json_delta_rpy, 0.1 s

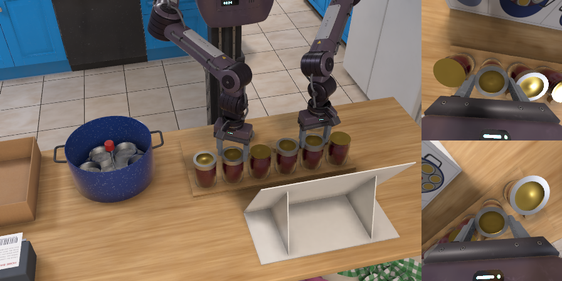R 598 -136 116, 0 -1 -100, -54 -84 0, 73. L 597 136 116, 0 0 -100, 8 -100 0, 72. Base. Camera 1648 -399 1115, -74 14 -66, 20 98 -3

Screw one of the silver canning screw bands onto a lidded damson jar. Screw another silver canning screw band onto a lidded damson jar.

{"right": {"position": {"x": 0.1, "y": -0.1, "z": -0.5}, "rotation": {"roll": -0.2, "pitch": 0.0, "yaw": -11.9}, "grip": 0.55}, "left": {"position": {"x": -0.2, "y": 0.3, "z": -0.2}, "rotation": {"roll": 0.0, "pitch": 0.0, "yaw": -11.9}, "grip": 0.55}}
